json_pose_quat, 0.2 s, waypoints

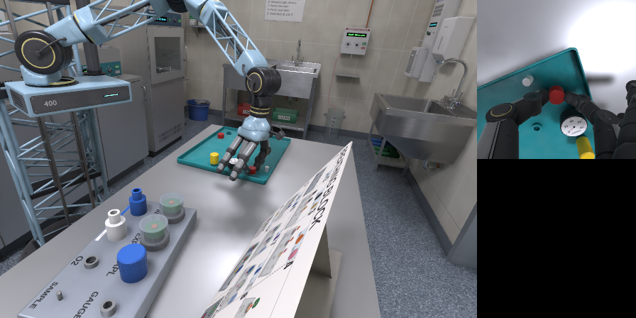R 733 321 29, 0 -5 -100, -13 -99 5, 22, tips 0 -24 175, 30 116 164, 0 22 177, -30 118 163. Base. Camera 1180 -348 439, -55 72 -43, 77 63 6
{"arm": {"position": [0.733, 0.321, 0.029], "rotation": [0.023, 0.998, -0.066, 0.000], "gripper": 0.022, "thumb": [0.000, -0.024, 0.175], "index": [0.030, 0.116, 0.164], "middle": [0.000, 0.022, 0.177], "ring": [-0.030, 0.118, 0.163]}, "base": [0.000, 0.000, 0.000]}

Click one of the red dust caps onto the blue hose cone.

{"arm": {"position": [0.733, 0.321, 0.028], "rotation": [0.024, 0.998, -0.066, -0.001], "gripper": 0.008, "thumb": [0.000, -0.007, 0.168], "index": [0.030, 0.108, 0.169], "middle": [0.000, -0.005, 0.165], "ring": [-0.030, 0.110, 0.169]}}
